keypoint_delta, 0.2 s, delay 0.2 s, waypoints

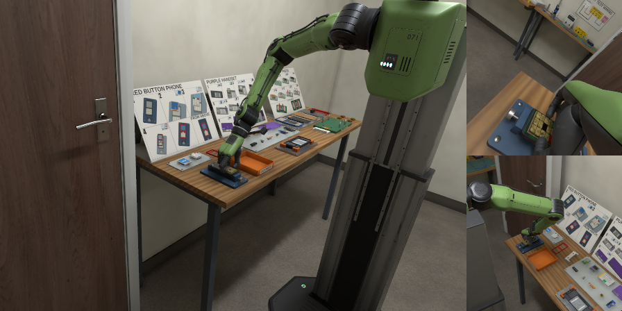R 37 549 1089, 0 100 0, -62 0 -79, 21, tips 17 21 107, 17 70 108, 6 44 71, -10 40 62. Base. Camera 584, 4 40 91, 100 -10 0

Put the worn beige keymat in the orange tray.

R500491499489501486510501513t500507498i501491497m500500496r500501496 B500500501
